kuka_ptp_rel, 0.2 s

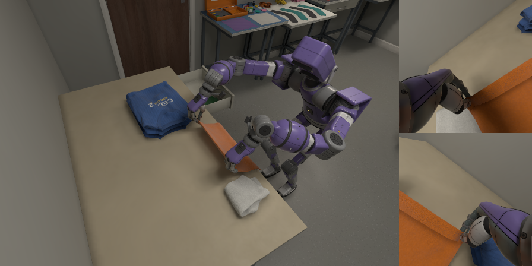R joints 137 28 -80 65 71 -79 37, 716 -154 904, -8 0 -100, 100 0 -8, 0, tips 15 40 123, 22 55 125, 4 55 125, -12 49 122. L joints 133 29 -73 66 66 -82 35, 716 165 905, -7 0 -100, -100 0 7, 0, tips 17 -43 122, 22 -59 125, 4 -55 124, -13 -52 122. Torso joints 217. Base. Camera 1125 583 1697, -34 -60 -73, -88 48 2

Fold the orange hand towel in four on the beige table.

R: PTP_REL {A1 -0.28, A2 -1.67, A3 0.31, A4 -3.54, A5 -1.03, A6 2.10, A7 -1.59}
L: PTP_REL {A1 -0.05, A2 -1.79, A3 0.21, A4 -3.85, A5 -0.97, A6 2.22, A7 -1.71}
